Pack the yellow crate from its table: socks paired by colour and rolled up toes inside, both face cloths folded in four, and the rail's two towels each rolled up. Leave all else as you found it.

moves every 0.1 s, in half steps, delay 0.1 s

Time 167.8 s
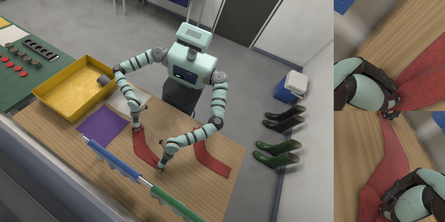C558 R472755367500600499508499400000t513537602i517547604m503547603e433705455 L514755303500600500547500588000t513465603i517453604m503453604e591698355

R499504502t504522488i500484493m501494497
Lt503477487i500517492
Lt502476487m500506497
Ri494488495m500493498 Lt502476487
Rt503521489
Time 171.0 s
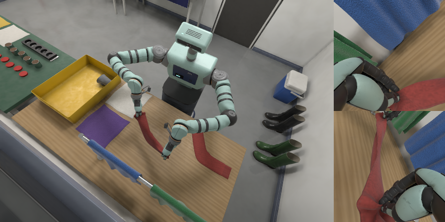C558 R476714373500600500508500400000t510540602i518544604m502547604e430680456 L518714311500600500547500588000t513463603i518453605m503457603e601675353

hold
hold
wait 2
B500503500
B499509500
B499517500
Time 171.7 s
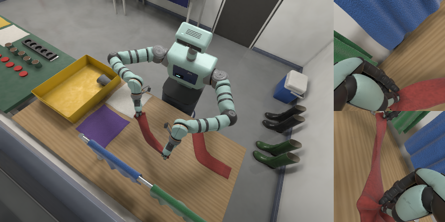C558 R477714373501600500508500400000t510540602i518544604m502547604e432680456 L518714311501600500547500588000t513463603i518453605m503457603e602676353

B498525500
B497532500
B497539500
B497545500
B496551500
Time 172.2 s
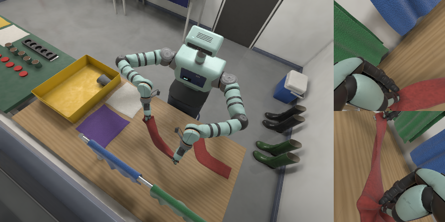C558 R495714366500600500508500400000t510540602i518544604m502547604e449680448 L536714303500600500547500588000t513463603i518453605m503457603e620676345

B495556500
B495561500
B495565500
B495567500
B494569500
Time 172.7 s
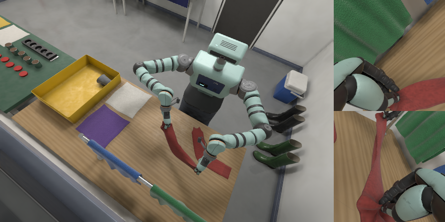C558 R526714352500600500508500400000t510540602i518544604m502547604e480680435 L568714290500600500547500588000t513463603i518453605m503457603e651676332

L501496502 B494570500
B494570499
B495569499
B495568500
B494565500
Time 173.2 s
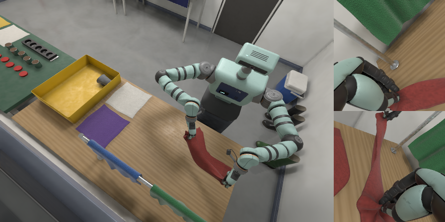C558 R558714339500600500508500400000t510540602i518544604m502547604e509680423 L600713276500600500548500588000t513463603i518453605m503457603e679675320

B495562500
B495558500
B496553500
B496548500
B497542500
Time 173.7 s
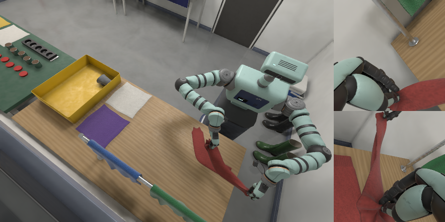C558 R591714325500600500508500400000t510540602i518544604m502547604e544680409 L632714263500600500548500588000t513463603i518453605m503457603e715675305

B497535500
B498527500
B498520500
B499513500
hold
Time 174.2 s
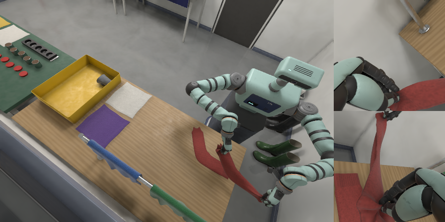C558 R603714320500600500508500400000t510540602i518544604m502547604e557680403 L645714257500600500548500588000t513463603i518453605m503457603e728675300

hold
hold
hold
hold
hold
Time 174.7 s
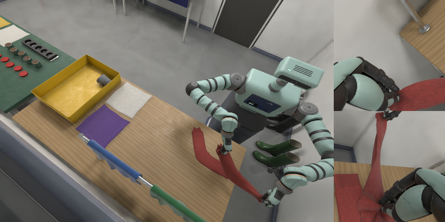C558 R603714320500600500508500400000t510540602i518544604m502547604e557680403 L644714258500600500548500588000t513463603i518453605m503457603e728675300

hold
hold
hold
R475500513 L473500516
R447502525 L446502530500502500500
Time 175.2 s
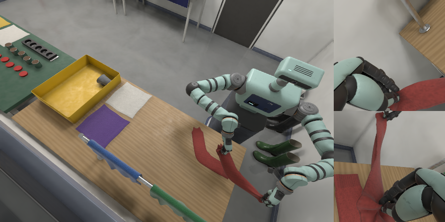C558 R601714321500600500508500400000t510540602i518544604m502547604e557680405 L642714259500600500548500588000t513463603i518453605m503457603e726676300

R423504536 L422502541
R410506542 L409504546498502501500
R406508543 L406508549
R410508542 L410508548500502500500
R420508539501502502500 L417510544500504500500
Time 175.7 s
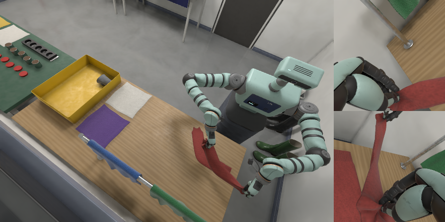C558 R577717331501600500508500400000t510540602i518544604m502547604e553679425 L618716270501600500549499587000t513463603i518453605m503457603e703677305

R427508537 L425510542499504502500
R436510532 L434510537
R444510528 L443510533499502502500
R453510526 L454510528498504501500
R464510520 L465510522
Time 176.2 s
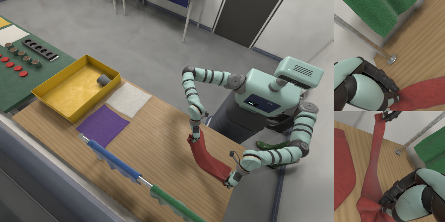C558 R559720339500600500507500400000t510540602i518544604m502547604e553677436 L599720279501600500552500586000t513463603i518453605m503457603e685679316

R477508513500502500500 L477510515501502502500
R488508510 L486510510501504502500
R497510505 L496510507
R503512503 L504512505
R507512504 L509512504
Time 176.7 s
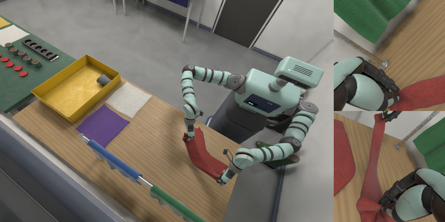C558 R555724342500600500507500400000t510540602i518544604m502547604e553678438 L595724281500600500554500584000t513463603i518453605m503457603e681681319

R510512506 L512512505
R512512507 L514512506
R515514508 L515514508e510504491
R517514510 L520514511
R522514512 L525514514
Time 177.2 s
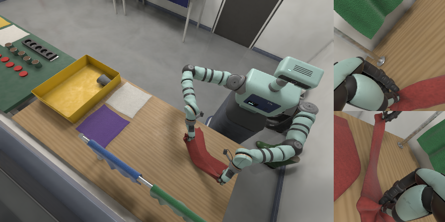C558 R557728343500600500507500400000t510540602i518544604m502547604e553678439 L597728283500600500553500584000t513463603i518453605m503457603e684683316

R527514515 L530514517
R533516520 L533516520
R533518520 L533518520
R533518520 L533518520
R533520520 L535520519
